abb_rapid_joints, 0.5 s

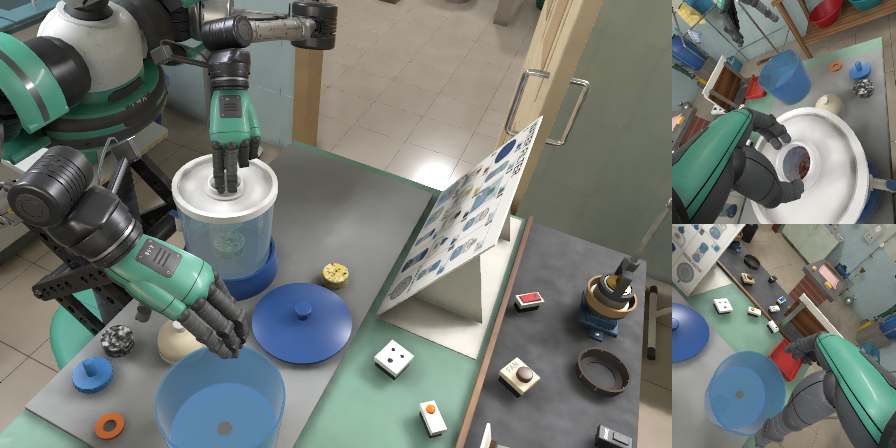R joints 61 71 -22 101 80 -85 5, 527 -379 270, 3 1 -100, 97 26 3, 96, tips 15 -12 123, 21 106 124, 4 106 125, -13 107 122, -28 104 102. L joints 98 27 -72 121 75 -77 41, 376 -81 233, -1 0 -100, -59 81 0, 49, tips 16 -15 125, 24 -79 126, 6 -79 125, -10 -43 56, -22 -41 51. Torso joints 214. Base. Camera 808 -687 800, -26 70 -67, 90 42 9
T_ROB_R: MoveAbsJ [61.1,71.1,-21.8,101.1,79.6,-84.5,5.1], vmax, fine, tool0;
T_ROB_R: g_MoveTo 96.0;
T_ROB_R: Set_thumb [15.0,-12.1,123.1];
T_ROB_R: Set_index [21.1,105.7,124.2];
T_ROB_R: Set_middle [4.0,106.4,125.3];
T_ROB_R: Set_ring [-12.5,106.7,121.6];
T_ROB_R: Set_little [-28.1,104.4,102.2];
T_ROB_L: MoveAbsJ [98.5,27.0,-71.7,121.3,75.2,-77.3,40.8], vmax, fine, tool0;
T_ROB_L: g_MoveTo 48.5;
T_ROB_L: Set_thumb [15.6,-15.3,124.6];
T_ROB_L: Set_index [24.0,-79.1,125.7];
T_ROB_L: Set_middle [6.3,-78.6,125.3];
T_ROB_L: Set_ring [-10.0,-42.7,55.8];
T_ROB_L: Set_little [-21.7,-41.4,50.9];
Set_torso [214.4];
Set_base [0.0,0.0,0.0];

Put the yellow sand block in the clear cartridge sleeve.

T_ROB_R: Set_thumb [14.9,-12.0,123.1];
T_ROB_R: Set_index [21.1,105.6,124.2];
T_ROB_R: Set_ring [-12.6,106.7,121.6];
T_ROB_R: Set_little [-28.2,104.3,102.2];
T_ROB_L: MoveAbsJ [98.7,27.9,-70.9,121.3,76.3,-77.6,39.9], vmax, fine, tool0;
T_ROB_L: g_MoveTo 64.2;
T_ROB_L: Set_thumb [14.5,-5.3,124.5];
T_ROB_L: Set_index [24.0,-88.2,125.6];
T_ROB_L: Set_middle [6.3,-88.3,125.2];
T_ROB_L: Set_ring [-9.9,-40.4,63.5];
T_ROB_L: Set_little [-20.8,-39.4,57.3];
Set_base [0.1,0.0,0.0];
